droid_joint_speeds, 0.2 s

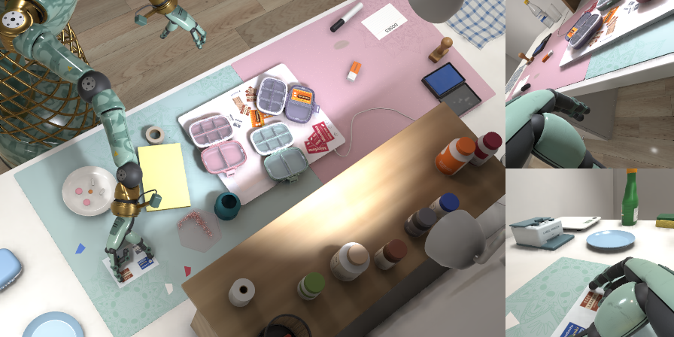R joints 95 22 -68 42 24 -28 116, 449 -633 16, 60 -49 -64, -63 -78 1, 48, tips 13 -2 104, 13 80 105, 5 37 62. L joints 131 3 58 98 89 58 -85, 427 -19 23, 0 0 -100, -100 0 0, 81, tips 13 10 103, 18 -89 104, 3 -89 105. Torso joints 448. Camera 534 -1010 1363, 9 44 -89, 97 15 17

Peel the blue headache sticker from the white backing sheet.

[-0.05, 0.01, 0.00, -0.03, 0.01, 0.01, 0.03, 0.40, 0.000, 0.000, 0.000, 0.000, 0.000, 0.000, 0.000, 0.000, 0.000, 0.00, 0.00, 0.00, 0.00, 0.00, 0.00, 0.00, 0.00, 0.000, 0.000, 0.000, 0.000, 0.000, 0.000, 0.000, 0.000, 0.000, 0.000]
